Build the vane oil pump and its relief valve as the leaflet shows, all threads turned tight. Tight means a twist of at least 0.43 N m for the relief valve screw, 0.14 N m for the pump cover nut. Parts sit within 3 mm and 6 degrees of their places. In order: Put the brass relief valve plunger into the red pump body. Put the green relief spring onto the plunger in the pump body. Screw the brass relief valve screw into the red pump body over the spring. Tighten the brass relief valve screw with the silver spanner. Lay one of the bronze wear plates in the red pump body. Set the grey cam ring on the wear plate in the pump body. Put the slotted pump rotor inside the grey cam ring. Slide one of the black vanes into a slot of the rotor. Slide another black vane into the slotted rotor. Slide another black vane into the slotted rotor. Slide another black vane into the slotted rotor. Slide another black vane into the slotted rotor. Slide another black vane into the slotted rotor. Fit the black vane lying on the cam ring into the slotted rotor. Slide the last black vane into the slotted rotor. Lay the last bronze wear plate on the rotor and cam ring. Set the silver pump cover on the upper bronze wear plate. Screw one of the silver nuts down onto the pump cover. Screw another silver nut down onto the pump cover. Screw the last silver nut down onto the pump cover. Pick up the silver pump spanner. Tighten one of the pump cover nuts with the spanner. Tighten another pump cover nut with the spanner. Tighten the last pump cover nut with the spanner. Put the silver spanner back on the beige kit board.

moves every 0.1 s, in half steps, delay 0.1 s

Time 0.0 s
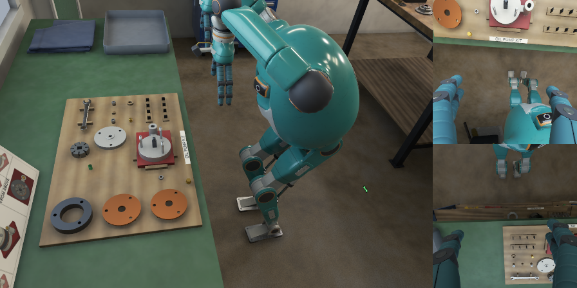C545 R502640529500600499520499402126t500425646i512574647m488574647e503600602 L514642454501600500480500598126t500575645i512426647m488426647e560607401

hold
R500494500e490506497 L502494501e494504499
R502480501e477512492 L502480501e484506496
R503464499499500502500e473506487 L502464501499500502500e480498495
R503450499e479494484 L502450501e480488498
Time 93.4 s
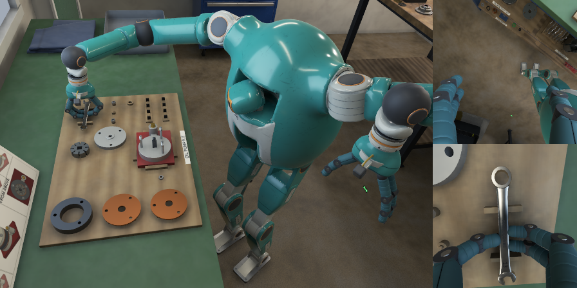C545 R398702483496600500402496481008t500486628i512511630m488511630e446649542 L586641360500600500434500576126t500575645i512426647m488426647e657595379

Rt500499500i500501500m500501500
Rt500498500i500502500m500502500
Rt500497499i500503499m500503499
Rt500496500i500504500m500504500
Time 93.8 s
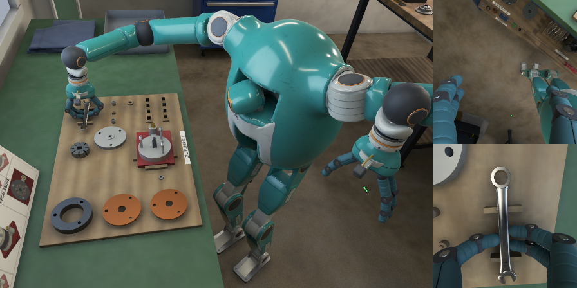C545 R398702483496600500402496481012t500484629i512514630m488513631e446649542 L586641360500600500434500576126t500575645i512426647m488426647e657595379

Rt500495500i500505500m500506500
Rt500497500
Rt500499501m500503500
hold
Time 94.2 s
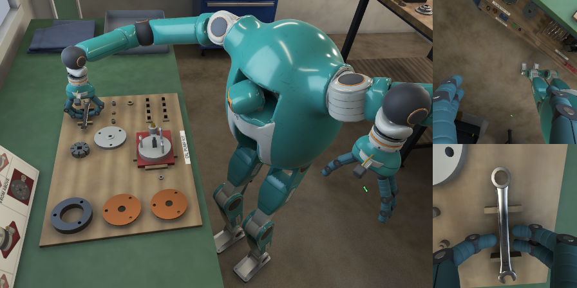C545 R398702483496600500402496481021t500480629i512518631m488519631e446649542 L586641360500600500434500576126t500575645i512426647m488426647e657595379

R500498500i500501500
R500486500
R500472500
R500464500
R500468498
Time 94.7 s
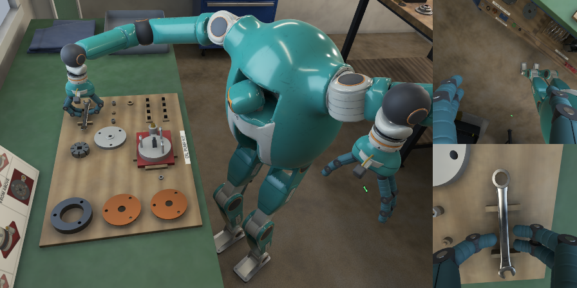C545 R398698483496600500402496481021t500480630i512519631m488519631e445647542 L586641360500600500434500576126t500575645i512426647m488426647e657595379

R500480500
hold
hold
hold
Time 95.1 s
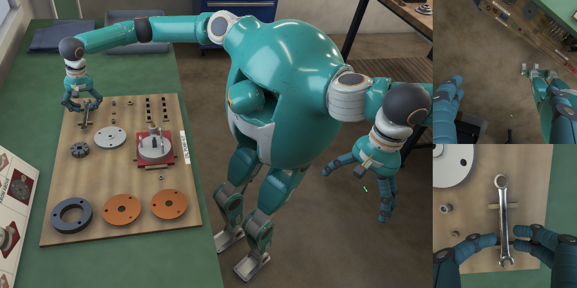C545 R398695483496600500402496481022t500480630i512519631m488519631e445646542 L586641360500600500434500576126t500575645i512426647m488426647e657595379

Rt500498502i500502502m500502502
Rt500488510i500513511m500513511
Rt500469517i500533517m500534517
Rt500455515i500543515m500543515
Rt500458507i500539507m500539507
Ri500523500m500523500
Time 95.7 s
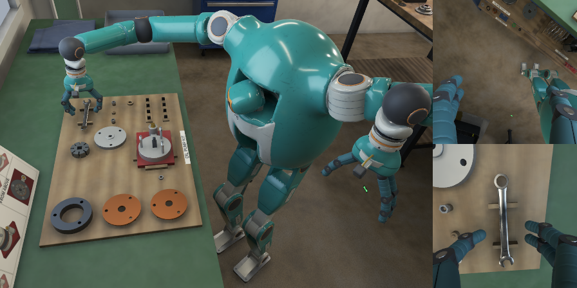C545 R398695483496600500402496481092t500445648i512554649m488554649e445646542 L586641360500600500434500576126t500575645i512426647m488426647e657595379

Rt500487498i500514498m500514498
Rt500495498i500507498
hold
R512490486500496500500t500502500i500501500m500500499
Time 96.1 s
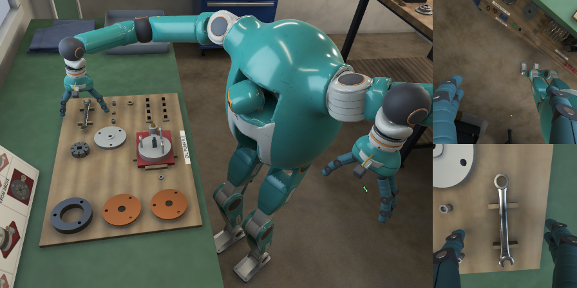C545 R398695483496600500402496481126t500426646i512573647m488574647e445646542 L586641360500600500434500576126t500575645i512426647m488426647e657595379

R534472462500492500500t500508503i500493502m500492502
R556460438500488500500t500503500i500497500m500497500
R568460424502486500500t500507502i500494502m500495502e486486464
R570464420502486500500t500518503i500487503m500487503e482472460
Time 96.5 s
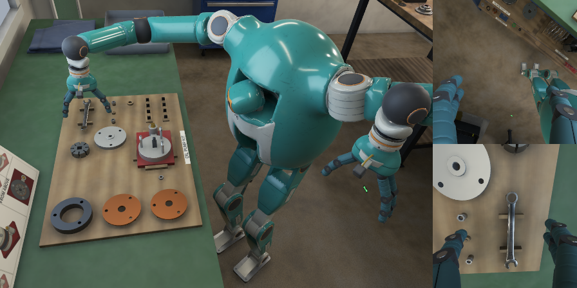C545 R407689474496600500403496475121t500431647i512569648m488569648e443645537 L586641360500600500434500576126t500575645i512426647m488426647e657595379

R570464420500486500500t500501500i500499500m500498500e480460458
R572470420500484498500t500511502i500491502m500490502e480464450
R572466420500484498500t500493497i500505498m500505498e482466444
R572468420498486498500t500507500i500495500m500496500e484468438
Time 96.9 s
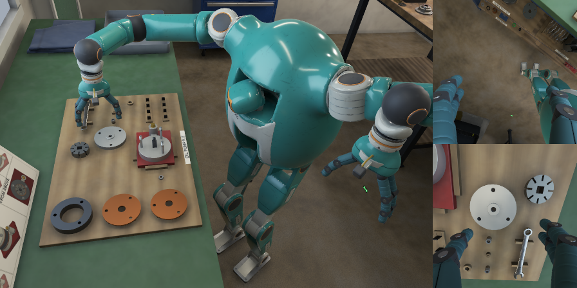C545 R422682456496600500407496464105t500440649i512563650m488562649e439637526 L586641360500600500434500575126t500575645i512426647m488426647e657595379

R572472418498486498500t500489496i500507497m500508497e488474430
R574482416500484498500e492486420
R574492418500484500500m500507498e496484418
R576500416500484498500e502490414
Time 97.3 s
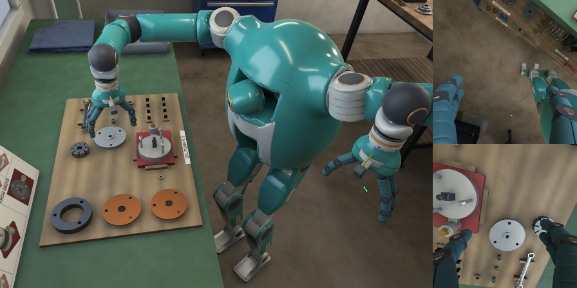C545 R438677439497600500411497454117t500433646i512567647m488567647e437632510 L586641360500600500434500575126t500575645i512426647m488426647e657595379

R576498416498484498500
R576500416498484498500
R574504416500484500500e518494408
R572512416500486500500e524484410
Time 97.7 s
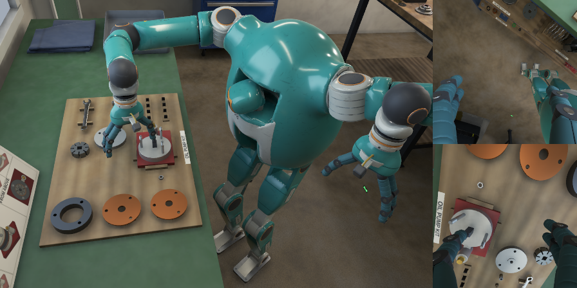C545 R454677421498600499417498444121t500430645i512569647m488569647e440632490 L586641360500600500434500576126t500575645i512426647m488426647e657595379

R572528420500486500500e530498414
R570540424500486498500
R568552424500486498500
R566550424498486500500
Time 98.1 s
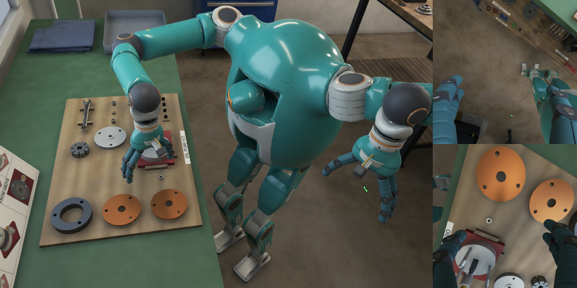C545 R469684404498600500424499435122t500430645i512569647m488569647e448634472 L586641360500600500434500576126t500575645i512426647m488426647e657595379

R566552426498486500500
R552540442498488500500
R524520474
hold
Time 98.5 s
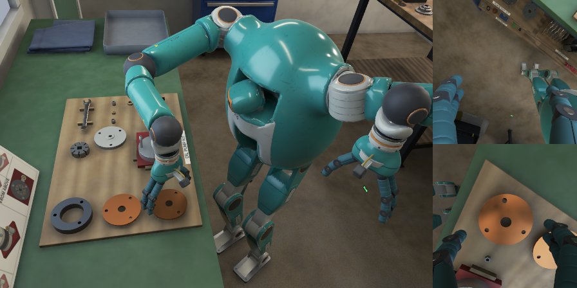C545 R482693390498600499430498429122t500430645i512569647m488569647e457638460 L586641360500600500434500576126t500575645i512426647m488426647e657595379

R498500502
hold
R500508500
R496522500
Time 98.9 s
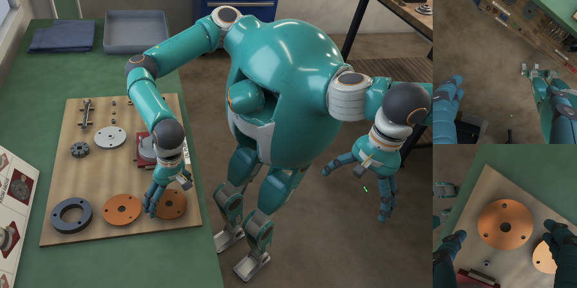C545 R481693390498600499430498429122t500430645i512569647m488569647e456639461 L586641360500600500434500576126t500575645i512426647m488426647e657595379

R496532502502500500500
R496532502
R498522502
hold
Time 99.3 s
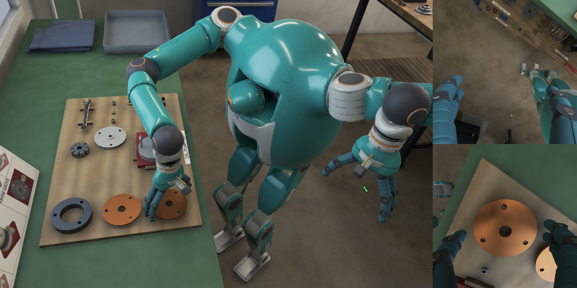C545 R480700390498600500430499429122t500430645i512569647m488569647e457642461 L586641360500600500434500576126t500575645i512426647m488426647e657595379

R500502500
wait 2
Rt500506501i500495500m500496500
hold
Rt500506500m500496500
Ri500496500m500496500
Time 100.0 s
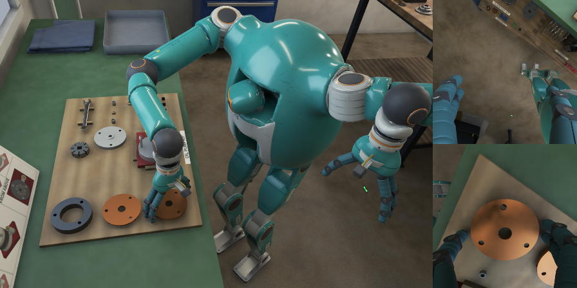C545 R481700390498600500430498429111t500436646i512564647m488564647e457642461 L586641360500600500434500575126t500575645i512426647m488426647e657595379

Ri500496500m500496500
Rt500502500i500496500m500496500
Rt500503500i500496500m500496500
Rt500503500i500496500m500496500
Rt500503500i500496500m500496500
Rt500503500i500495500m500496500
Rt500503500i500501500m500496500
Rt500498500m500496500
Rt500506501i500495500
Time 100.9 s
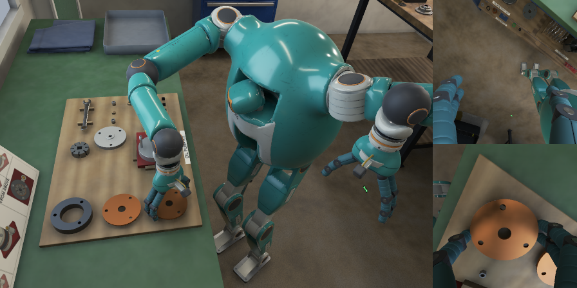C545 R480700390498600500430498429099t500440646i512557647m488556647e457642461 L586641360500600500434500576126t500575645i512426647m488426647e657595379

Rt500519501i500484501m500487501
Rt500533499i500475500m500478500
Rt500535498i500474500m500474500
Rt500535497i500472499m500473499
hold
R500496500
R500492500m500472499
R500482500
